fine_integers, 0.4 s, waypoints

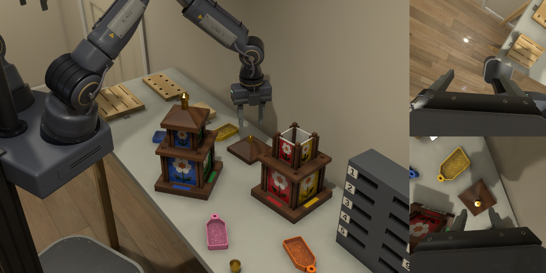R 435 -503 113, 0 0 -100, 70 -72 0, 50. L 401 382 334, 0 0 -100, 0 -100 0, 110. Base. Camera -635 -1119 885, 67 49 -56, 57 -82 -4
43512,-50331,11341,29065,11807,19,4977,40067,38231,33411,31415,2,-34,11000,0,0,0

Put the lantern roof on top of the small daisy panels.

43625,-50335,5114,29109,11852,-28,4977,40078,38256,33410,31409,1,-35,11000,3,0,2
